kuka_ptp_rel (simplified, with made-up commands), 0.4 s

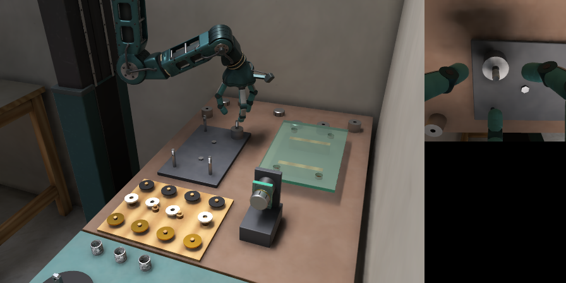R joints -11 -10 125 29 -88 136, 332 97 100, -1 -3 -100, -49 -87 3, 65, tips 0 -41 152, 35 20 152, -36 21 153. Torso joints 812. Base. Camera 652 -918 619, -32 80 -51, 93 36 -3

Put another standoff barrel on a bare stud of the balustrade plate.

PTP_REL {A1 -0.02, A2 0.13, A3 0.33, A4 -0.01, A5 -0.41, A6 0.24}
GRIP(66.0)
